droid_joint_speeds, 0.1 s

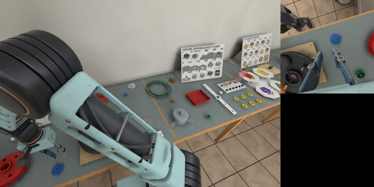R joints -56 37 0 100 0 44 56, 309 420 117, -1 -1 -100, -1 100 -1, 34. Torso joints 439. Base. Camera -3 110 728, 67 -22 -71, -31 -95 0

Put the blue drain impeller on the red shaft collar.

[-0.23, 0.44, 0.00, -0.35, -0.01, -0.08, 0.23, 0.76, 0.000, 0.000, 0.000, 0.00]
